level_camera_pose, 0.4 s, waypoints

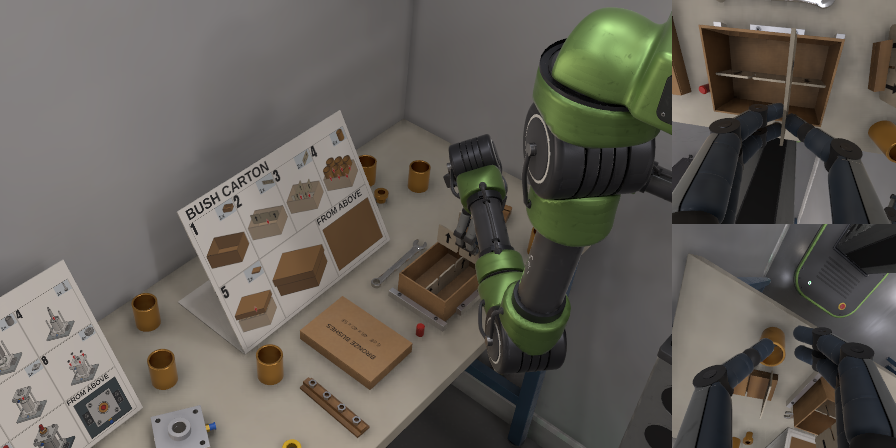R 488 1137 1248, 0 100 0, -11 0 -99, 20, tips 0 -19 145, 12 18 147, -12 18 147. L 282 1130 1179, -8 99 -9, 67 12 73, 0, tips 0 8 144, 12 -7 146, -12 -7 146. Base. Camera 1249, 1 68 74, 100 -2 0
R622784562500600500489500401020t500500500i500500500m500500500 L571783545492599491567512573000t500500500i500500500m500500500 B500500500

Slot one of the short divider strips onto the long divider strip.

L570787544492599490567513573000t500486493i500511495m500511495
